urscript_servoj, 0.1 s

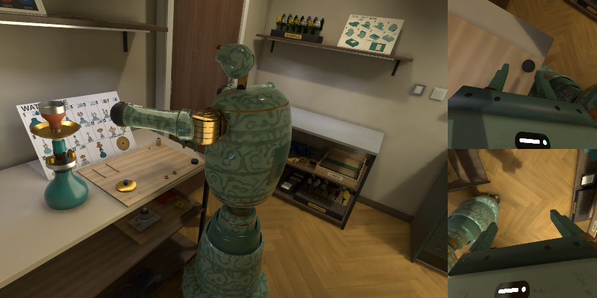R joints 92 14 87 122 52 122 2, 192 -568 175, 0 0 -100, 0 -100 0, 110. L joints 98 24 -108 127 76 -60 53, 354 -34 109, 11 -48 -87, -98 -22 0, 54. Torso joints 276. Base. Camera -384 918 716, 44 -78 -44, -83 -54 13
servoj([1.6035, 0.2525, 1.5201, 2.1234, 0.9128, 2.1253, 0.0430]) # right
rq_move(0) # right
servoj([1.7119, 0.4108, -1.8820, 2.2240, 1.3225, -1.0526, 0.9172]) # left
rq_move(129) # left
set_torso([0.276])
set_base([0.000, 0.000, 0.0000])

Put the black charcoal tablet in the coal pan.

servoj([1.6043, 0.2522, 1.5201, 2.1243, 0.9119, 2.1252, 0.0424]) # right
servoj([1.6216, 0.3340, -1.9104, 2.1451, 1.2551, -1.0037, 0.8120]) # left
rq_move(130) # left
set_base([0.000, 0.000, -0.0001])
